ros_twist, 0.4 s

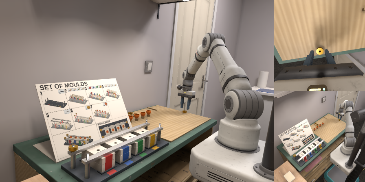R 515 -434 932, 0 1 -100, 100 -7 0, 38. Base. Camera -123 848 1286, 64 -75 -18, -75 -66 6

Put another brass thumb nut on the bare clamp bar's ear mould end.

twist: {linear: {x: 0.001, y: -0.009, z: -0.015}, angular: {x: -0.01, y: 0.01, z: 0.02}}
gripper: {position: 0.038}
cmd_vel: {linear: {x: 0.000, y: 0.000}, angular: {z: 0.000}}
